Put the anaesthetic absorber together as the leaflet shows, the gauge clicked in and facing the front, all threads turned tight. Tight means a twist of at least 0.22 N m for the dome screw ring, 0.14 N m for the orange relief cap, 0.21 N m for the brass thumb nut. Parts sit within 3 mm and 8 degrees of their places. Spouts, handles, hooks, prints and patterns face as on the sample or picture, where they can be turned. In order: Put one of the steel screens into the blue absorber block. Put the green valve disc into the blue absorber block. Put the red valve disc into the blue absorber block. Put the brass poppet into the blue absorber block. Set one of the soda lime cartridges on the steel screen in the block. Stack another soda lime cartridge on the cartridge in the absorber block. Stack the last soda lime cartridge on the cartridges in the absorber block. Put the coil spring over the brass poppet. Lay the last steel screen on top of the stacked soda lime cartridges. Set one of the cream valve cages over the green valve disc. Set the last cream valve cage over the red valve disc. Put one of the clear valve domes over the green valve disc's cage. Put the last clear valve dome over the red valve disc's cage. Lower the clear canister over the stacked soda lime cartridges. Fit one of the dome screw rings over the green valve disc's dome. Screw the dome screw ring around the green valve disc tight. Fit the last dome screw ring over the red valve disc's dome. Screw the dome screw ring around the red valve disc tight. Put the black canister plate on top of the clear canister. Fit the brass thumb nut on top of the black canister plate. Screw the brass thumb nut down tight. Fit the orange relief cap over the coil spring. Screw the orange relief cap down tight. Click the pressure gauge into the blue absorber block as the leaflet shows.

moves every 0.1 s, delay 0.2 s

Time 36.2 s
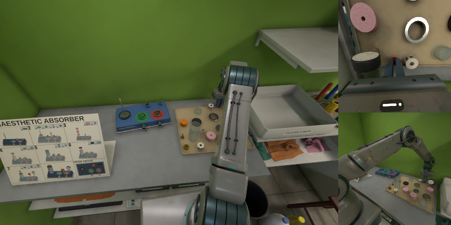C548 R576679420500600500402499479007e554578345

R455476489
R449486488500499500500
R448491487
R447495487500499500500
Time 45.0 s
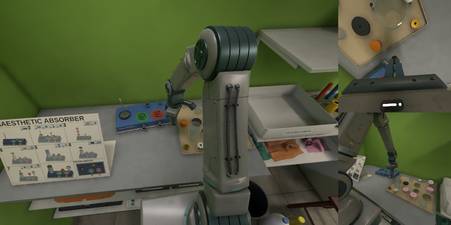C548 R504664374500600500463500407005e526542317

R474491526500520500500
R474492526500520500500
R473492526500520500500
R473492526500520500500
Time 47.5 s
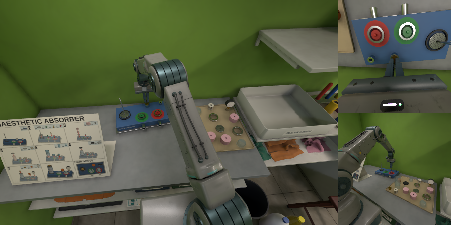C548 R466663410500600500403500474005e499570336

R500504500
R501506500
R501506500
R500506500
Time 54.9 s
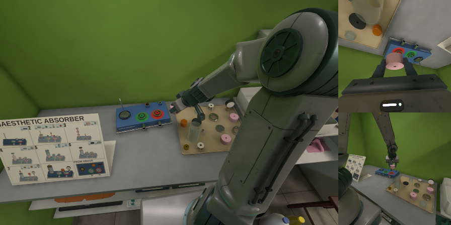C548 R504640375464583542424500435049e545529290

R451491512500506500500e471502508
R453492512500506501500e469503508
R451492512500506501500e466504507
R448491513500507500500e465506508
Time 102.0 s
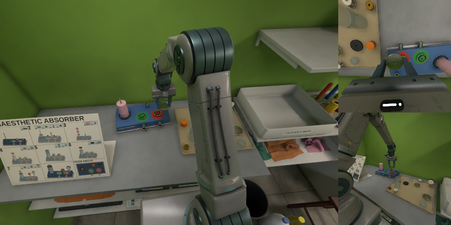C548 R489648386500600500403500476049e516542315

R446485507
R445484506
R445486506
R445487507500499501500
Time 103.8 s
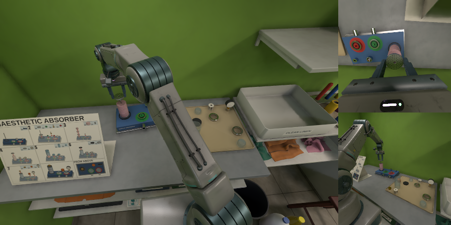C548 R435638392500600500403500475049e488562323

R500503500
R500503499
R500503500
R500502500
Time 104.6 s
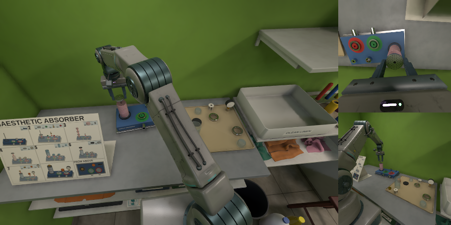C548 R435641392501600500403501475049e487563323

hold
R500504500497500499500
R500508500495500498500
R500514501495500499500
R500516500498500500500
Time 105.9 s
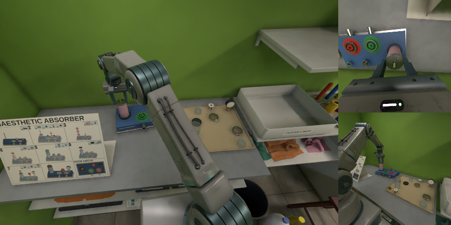C548 R435648392501600500403501475049e486565325

R500500500500500500500
hold
R501495500
R501486500
R507475501
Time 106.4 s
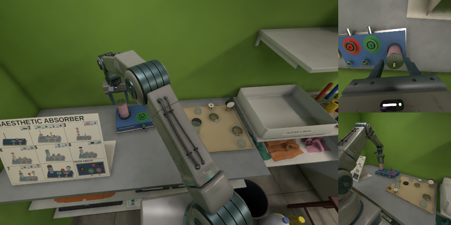C548 R435648392501600500403501475061e486565325

R517468503
R531471505
R544483507
R553496510500501500500
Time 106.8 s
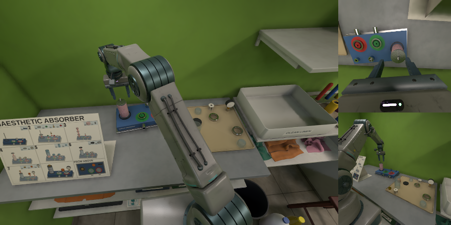C548 R439638393501600501403501475061e489562323

R556505511
R556509510
R556511510
R556513510500501500500
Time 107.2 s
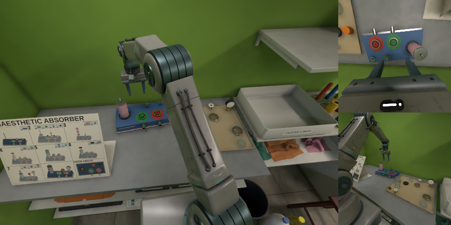C548 R460637397501600501403501475061e499554323

R556514510
R555515510
R555515510
R555515511500501500500
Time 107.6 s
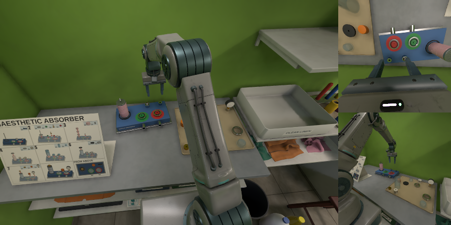C548 R483642402500600500403500476061e509551324

R555515510
R555515510
R555516510
R555516510500501500500
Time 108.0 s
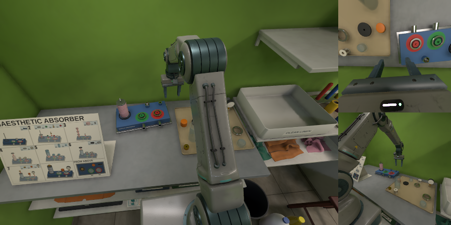C548 R505649406500600500403500477061e519551327

R554516510
R554517510
R554518511
R554519510500501500500
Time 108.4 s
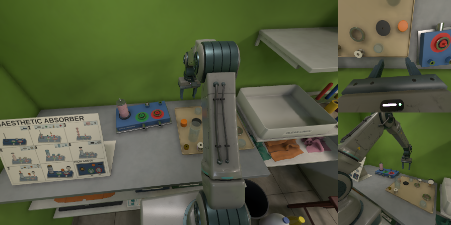C548 R528655411500600500403500478061e528555332

R553519510
R552521509
R549524509
R540525508
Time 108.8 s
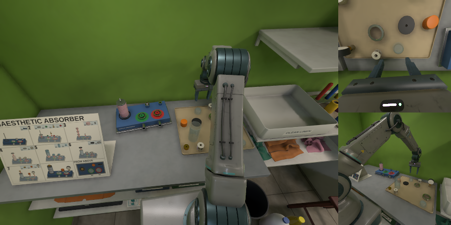C548 R549663415500600500402500479061e539561338

R527522505
R514515502
R505507501
hold
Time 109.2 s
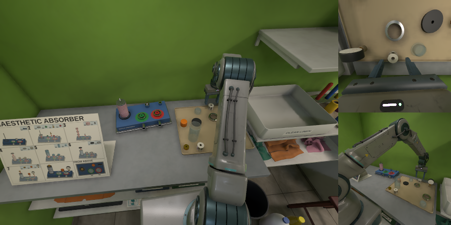C548 R564673418500600500402500479061e548570343

hold
hold
hold
R500507500500501500484
R500513501
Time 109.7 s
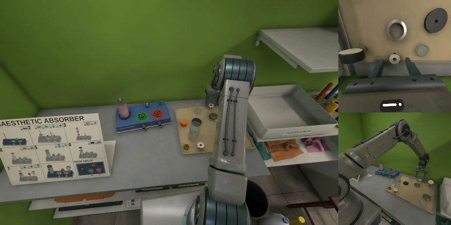C548 R565674419500600500402500479061e548572343

R500518501
R500516501
R500510500
hold
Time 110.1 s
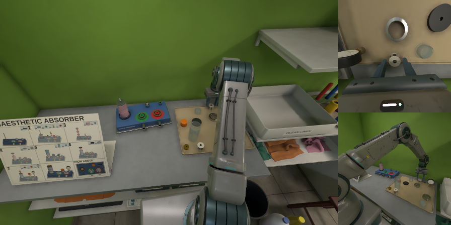C548 R565679419500600500402500479045e549574345

hold
R500500499
hold
R500500500500500500460
R500500500500500500460
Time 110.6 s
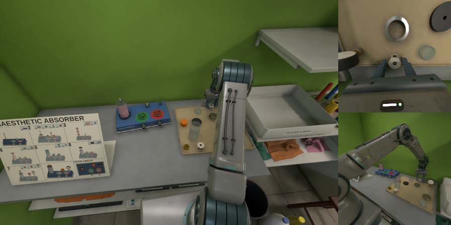C548 R565680419500600500402500479045e549575345

R500500500500500500463
hold
R500499500
R498491499
R493481498
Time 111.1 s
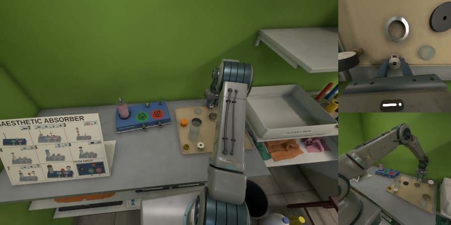C548 R565680419500600500402500479033e549575345

R479475495
R464474491500499500500
R452478488
R447482486
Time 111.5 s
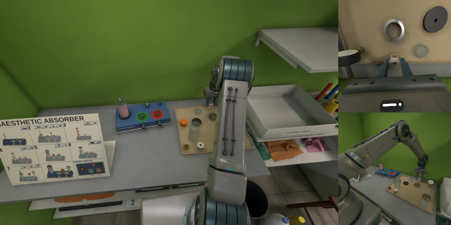C548 R561674418500600500402500480033e546571343

R445486486500499500500
R445488485
R445490485
R444491485499499500500
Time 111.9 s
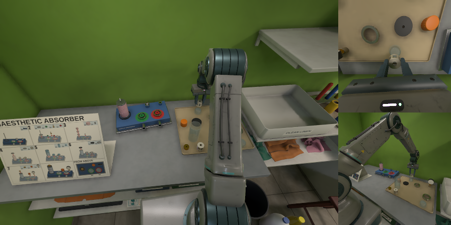C548 R541667412500600500402500478033e536561337

R444492486
R444492486
R444493485
R444493485500499501500
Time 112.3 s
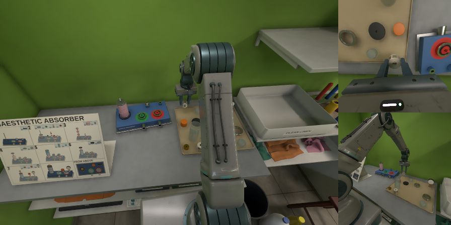C548 R518663406500600500403500477033e525555332

R444495485
R444496486500499500500
R444496486500499500500
R444497486
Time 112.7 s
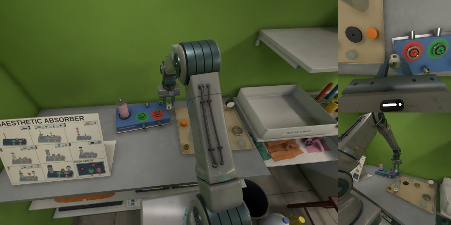C548 R495660399500600500403500476033e515553328

R446499485
R449501486500499500500
R459504489
R472506493
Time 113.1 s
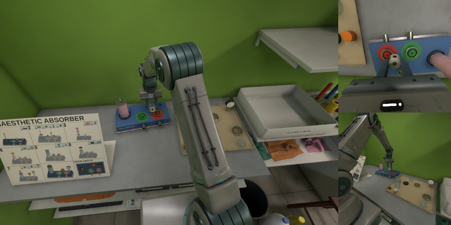C548 R473659393500600500403500475033e504554325

R487504497
R496502499
hold
hold
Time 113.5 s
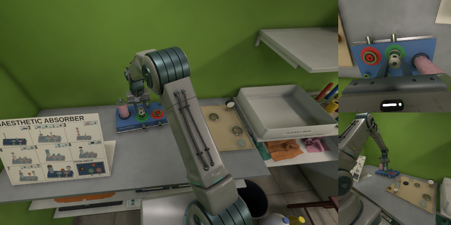C548 R460661389500600500403500474033e498556324

hold
hold
R501502499
R501504499500500499500
R500506499
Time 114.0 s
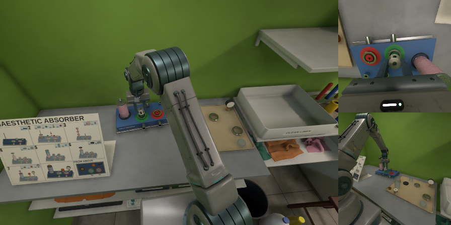C548 R460661390500600500403500475033e498556324

R500506500
R500506500
R501506500
R500506500
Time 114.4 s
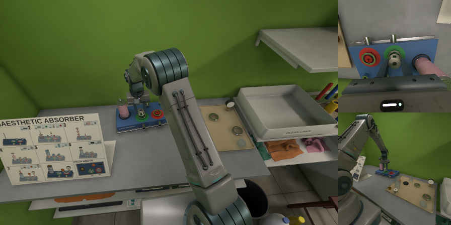C548 R460663389501600500403501474033e497557324

R500505500
R500504500
R500504500
R500503500
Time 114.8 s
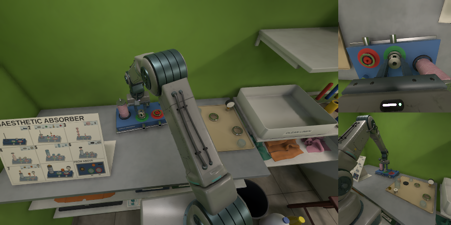C548 R460666389501600500403501474033e496558325

R500503500
R500503500
R500505500
R500506500
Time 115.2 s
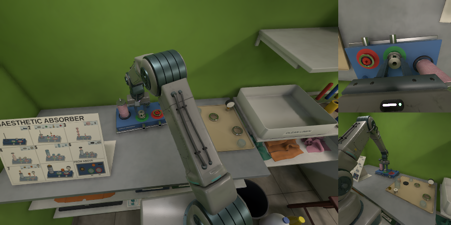C548 R460667389501600500403501474033e496559326

R501506500
hold
R500501500
R500501500
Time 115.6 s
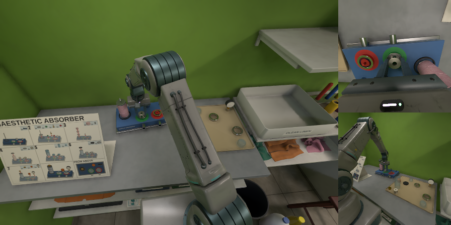C548 R460669389501600500403501474033e496560326

hold
hold
R500501500500500500512
hold
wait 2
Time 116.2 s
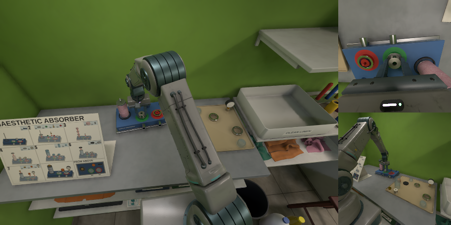C548 R460669389501600500403501474045e496560326

R500494500
R500485499
R502472496500503500500
R506460491500507500500
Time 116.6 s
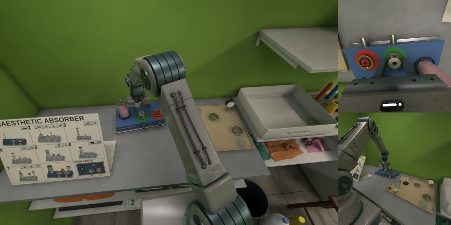C548 R460668389501600500403501474045e496560326

R510457486500512500500
R513462482500516500500
R514471478500519500500
R516476476500520500500
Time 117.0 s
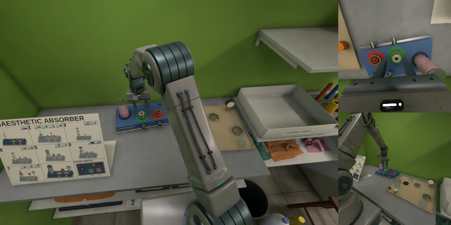C548 R463653385501600500401501486045e499551320

R517479474500520500500
R519481473500520500500
R519483472499520500500
R519485471499520500500
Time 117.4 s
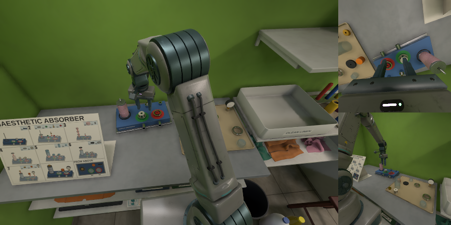C548 R470643376500600501401500514045e504541308

R519486470499520500500
R520488470500520500500
R521489470500520500500
R521490470500520500500
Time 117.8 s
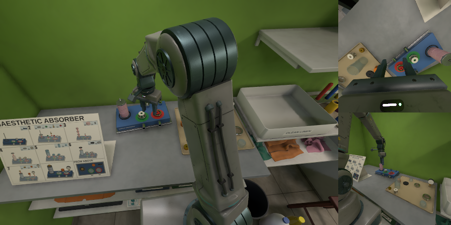C548 R478637364500600500409500542045e510534297

R522491470499520500500
R522491470499520499500
R524492471499520499500
R525493472500519500500
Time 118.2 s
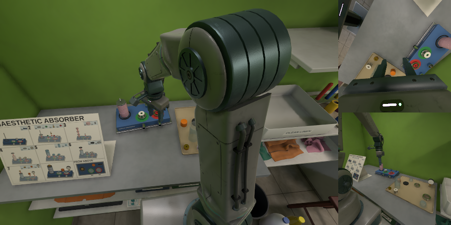C548 R487633352500600500425500566045e518528285

R527494474500519500500
R529495476500520500500
R531498479499520500500
R532500482499520500500
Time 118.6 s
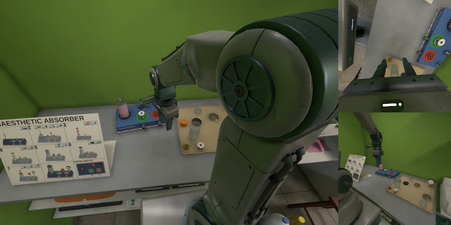C548 R497630341500600501446500584045e527525273

R534503487500520500500
R536506494500520500500
R536509501500520500500
R534512508500520499500
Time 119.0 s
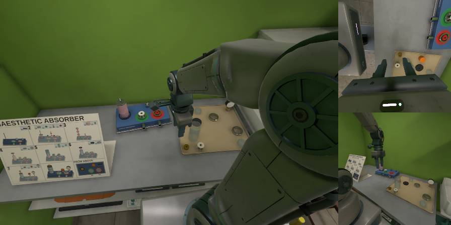C548 R511631334500600501472499596045e535524265

R532515512499520499500
R530518514500520500500
R527522515500520500500
R525525513500520500500
